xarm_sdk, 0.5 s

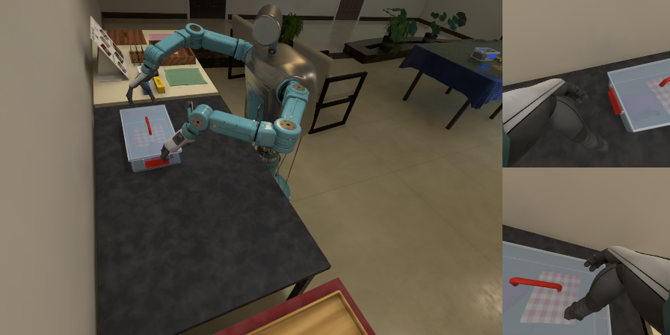R 674 -126 173, -8 33 -94, 92 -33 -19, 88, tips 15 -5 124, 24 99 126, 6 99 125. L 594 258 178, -13 -48 -87, -93 -24 27, 88, tips 15 4 125, 24 -99 125, 6 -98 125. Base. Camera 702 1036 850, -36 -62 -69, -91 39 12
right.set_servo_cartesian([674.2, -126.2, 172.9, -168.5, -16.2, 66.9])
right.set_gripper_position(783)
right.move_thumb(14.8, -4.7, 124.1)
right.move_index(24.3, 98.8, 125.5)
right.move_middle(6.4, 98.5, 125.4)
left.set_servo_cartesian([594.2, 257.8, 178.4, 162.8, -24.7, -68.2])
left.set_gripper_position(780)
left.move_thumb(15.2, 4.5, 124.6)
left.move_index(23.5, -98.9, 125.2)
left.move_middle(6.0, -98.3, 125.4)
base.move(0.0, 0.0, 0.0)

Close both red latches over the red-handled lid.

right.set_servo_cartesian([674.9, -191.3, 177.7, -153.7, -21.3, 46.8])
right.set_gripper_position(781)
right.move_thumb(14.8, -4.6, 124.2)
right.move_index(24.2, 98.8, 125.6)
right.move_middle(6.4, 98.2, 125.3)
left.set_servo_cartesian([596.7, 262.9, 179.9, 148.3, -27.3, -45.7])
left.set_gripper_position(783)
left.move_thumb(15.1, 4.9, 123.7)
left.move_index(23.5, -99.0, 125.1)
left.move_middle(6.0, -98.1, 125.5)
base.move(-0.1, 0.1, 0.0)
